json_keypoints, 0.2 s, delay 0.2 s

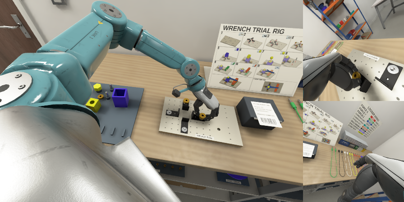R 537 -279 345, 1 1 -100, 100 0 1, 96, tips 15 -12 123, 21 106 124, 4 106 125. L 480 171 39, 2 -4 -100, -35 94 -4, 19, tips 16 -29 124, 23 -63 125, 6 -63 125. Base. Head 50 50. Camera 104 59 518, 42 49 -76, 76 -65 0
{"right": {"points": [536.1, -279.7, 464.7, 478.8, -278.8, 344.4, 594.8, -279.1, 345.1], "thumb": [15.0, -12.0, 123.1], "index": [21.2, 105.6, 124.2], "middle": [4.1, 106.3, 125.3]}, "left": {"points": [478.1, 175.7, 158.7, 473.5, 189.6, 38.0, 487.0, 152.8, 39.6], "thumb": [16.5, -29.2, 123.8], "index": [23.3, -63.3, 124.8], "middle": [6.3, -63.4, 124.7]}, "base": [0.0, 0.0, 0.000], "head": [0.868, 0.867]}

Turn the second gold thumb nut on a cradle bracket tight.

{"right": {"points": [536.7, -279.9, 464.5, 479.3, -279.0, 344.2, 595.3, -279.3, 344.8], "middle": [4.0, 106.3, 125.3]}, "left": {"points": [482.6, 174.9, 158.6, 484.6, 180.8, 38.2, 475.4, 158.4, 39.4], "thumb": [16.9, -52.8, 115.1], "index": [21.8, -53.5, 121.7], "middle": [5.3, -54.4, 120.7]}, "base": [0.0, -0.2, 0.000], "head": [0.866, 0.866]}
